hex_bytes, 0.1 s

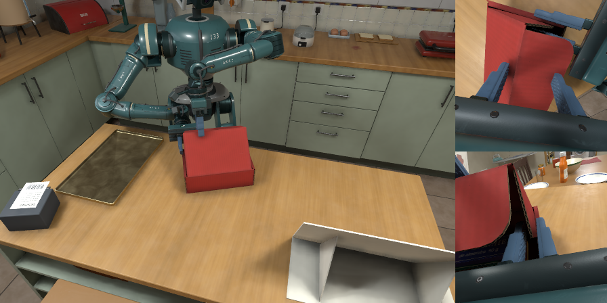R -155 670 838, 17 14 -98, -99 0 -17, 17. L -97 599 867, 4 97 -25, -19 26 95, 63. Base. Camera 778, 0 63 78, 100 0 0

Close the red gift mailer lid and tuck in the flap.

80480A7228017E0805D648008008008008008006ED800800800
